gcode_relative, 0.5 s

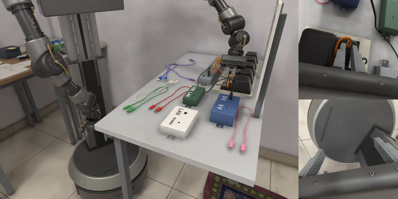R 130 -71 506, -20 6 -98, -76 -64 11, 110. L 533 490 848, 32 -56 -76, -87 -50 0, 13. Base. Camera 1084 -253 1239, -76 43 -48, 51 86 -4

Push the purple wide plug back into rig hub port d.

T2 G91 G1 X-23.4 Y28.1 Z77.4 A3.3 B4.4 C2.9 S12.8
